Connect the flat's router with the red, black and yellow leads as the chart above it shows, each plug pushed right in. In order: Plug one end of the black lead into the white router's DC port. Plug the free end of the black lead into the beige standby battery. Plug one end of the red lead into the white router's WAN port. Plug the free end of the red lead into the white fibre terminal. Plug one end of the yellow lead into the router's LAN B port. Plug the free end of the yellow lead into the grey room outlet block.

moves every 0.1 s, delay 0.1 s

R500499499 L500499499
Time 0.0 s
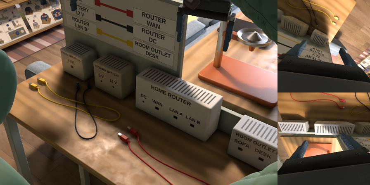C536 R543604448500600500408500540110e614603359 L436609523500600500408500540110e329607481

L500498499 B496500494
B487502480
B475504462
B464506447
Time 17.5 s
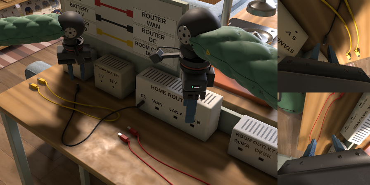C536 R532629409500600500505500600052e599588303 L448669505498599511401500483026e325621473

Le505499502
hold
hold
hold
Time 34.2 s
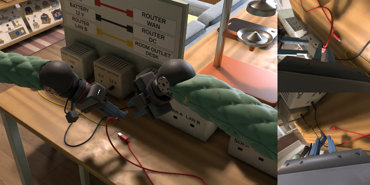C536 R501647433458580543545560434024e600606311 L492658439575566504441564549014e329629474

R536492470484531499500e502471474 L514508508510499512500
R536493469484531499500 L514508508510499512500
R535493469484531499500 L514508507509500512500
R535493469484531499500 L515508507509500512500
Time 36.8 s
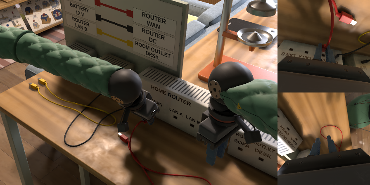C536 R547649392500600500426500432024e601584277 L511670450531587539422500562014e380616482

hold
hold
L499499502
L502499510
L505498519
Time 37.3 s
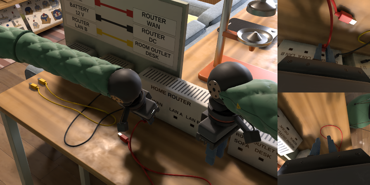C536 R547649392500600500426500432024e601584278 L511670451531587539422500562014e380616482

L507498519
L506498514501500500500e504498500
L506498509e506498500
L505498507
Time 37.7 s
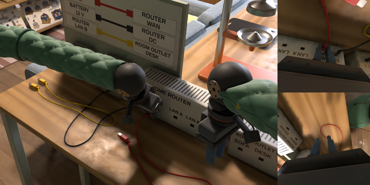C536 R547649392500600500426500432024e601584278 L514670458531587539422500562014e379616482

hold
L501499503
hold
hold
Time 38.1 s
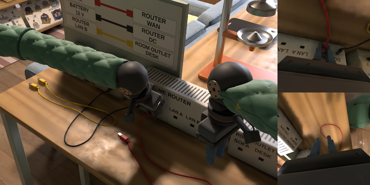C536 R547649392500600500426500432024e601584278 L515670459531587539422500562014e380615482

L502499503
L504499506
L505499508
L505499508
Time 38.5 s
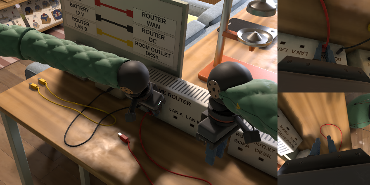C536 R547649392500600500426500432024e601584278 L516670460530587539422500562014e381615482

L504499507
hold
R499499501
hold
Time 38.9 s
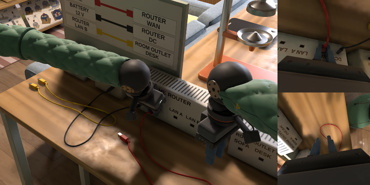C536 R547649391500600500426500432024e601584278 L516670461530587538422499562014e381616482

hold
L503500505
L501500503
L500500501
L498499499
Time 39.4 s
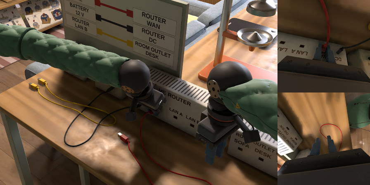C536 R547649392500600500426500432024e601584278 L516670461530587539422499562014e381616482

hold
L498499499500500500500
hold
hold
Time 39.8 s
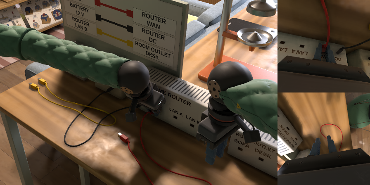C536 R547649392500600500426500432024e601584278 L516670461531587539422500562014e381616482

L498499499500500500516
hold
hold
hold
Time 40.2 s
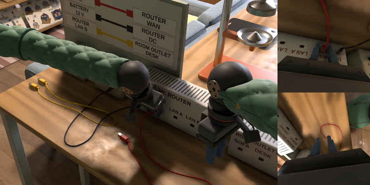C536 R547649392500600500426500432024e601584278 L516670460531587539422500562030e381616482

R497499501 L498496498
R488501509 L494484493
R479503517 L488472489499499499500e494490500
R473503521 L479470493499497497500e483490500
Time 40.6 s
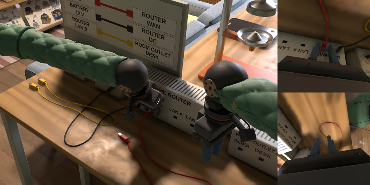C536 R544650394500600500426500432024e601584280 L514666459531587539422499562030e380615482

R473503521 L471473500498495495500e472492499
R473504521e487479537 L468479504498494495500
R471504522e474448539 L465479508497493494500
R469503524e463432543 L460482513497493493500
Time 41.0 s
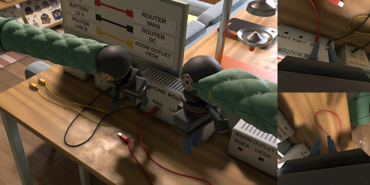C536 R534652403500600500426500432024e598579294 L503656459533586539418506556030e369610482

R467504526e458438547 L454485518496492491500
R465504529e454447552 L450485520496490490500
R461506532e449454557 L445483522496489490500
R460506533e449465557 L444482522496489490500
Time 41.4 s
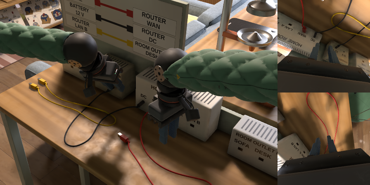C536 R520655415500600500426500432024e581551312 L483650467539583540413520544030e344612479

R460506532e451476554 L445482522495489490500
R460506533e452483553 L444481522495489490500
R461509532e454490551 L444482522496489490500
R462513531e455496551 L443486522496489489500
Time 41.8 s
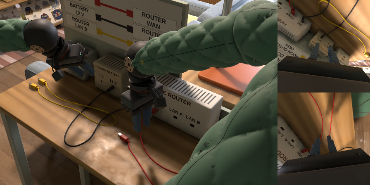C536 R503658429500600500426500433024e560538333 L460643477545580540411536528030e315614468

R464518529e458502549 L446494521496490490500
R471521523e465507542 L456507517497492492500
R482521514e475510532 L470516510498495495500
R491516507e485510522 L484515505499497498500
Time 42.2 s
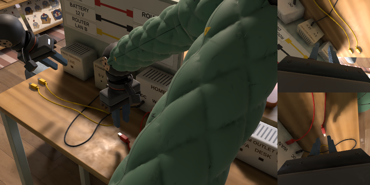C536 R489666441500600500426500433024e542535350 L439643485550575543414549515030e290616452

R496509503e492508515 L493509501
R499503501 L497504499
hold
hold
